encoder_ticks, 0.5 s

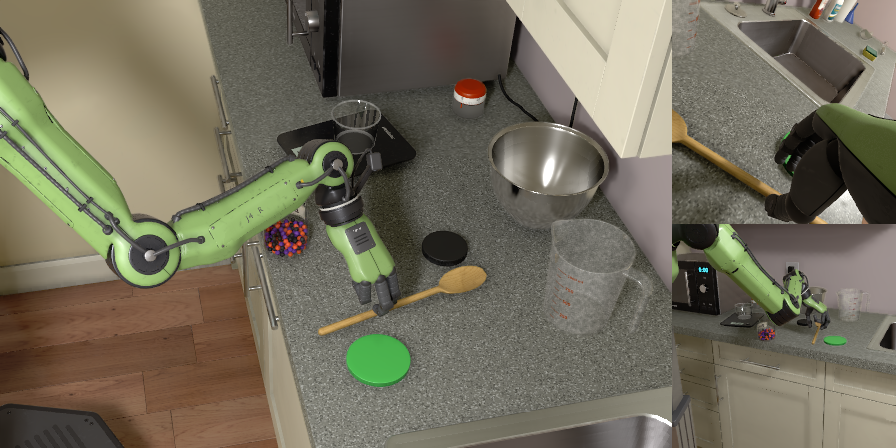R joints 20 35 82 -98 90, 492 -502 54, 12 5 -99, -15 -99 -7, 34, tips 15 22 124, 24 71 125, 6 71 125, -10 40 66. Torso joints 830. Camera -227 -1252 1106, 49 57 -66, 78 -63 3
2271,2450,2982,932,3072,34,15,22,124,24,71,125,6,71,125,-10,40,66,830

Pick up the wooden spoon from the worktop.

2254,2436,2932,1007,3089,34,15,22,124,24,71,125,6,72,125,-10,40,65,830
